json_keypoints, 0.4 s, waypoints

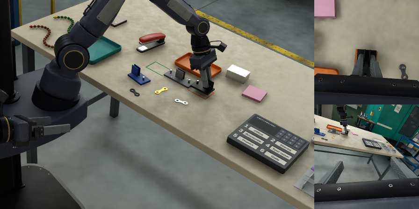R 425 -81 236, 17 97 -18, 90 -7 44, 110. L 315 638 49, 36 9 -93, 23 -97 -1, 14. Camera 1338 -636 1111, -57 57 -59, 64 76 12
{"right": {"points": [405.1, -197.4, 257.5, 366.7, -76.5, 207.2, 483.3, -85.7, 264.0]}, "left": {"points": [271.4, 626.6, 160.3, 318.6, 621.2, 48.9, 310.8, 654.0, 49.1]}}

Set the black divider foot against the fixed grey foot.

{"right": {"points": [405.1, -197.4, 257.4, 366.7, -76.4, 207.1, 483.2, -85.7, 264.0]}, "left": {"points": [269.5, 629.0, 156.7, 315.1, 628.6, 45.3, 311.2, 648.2, 45.4]}}
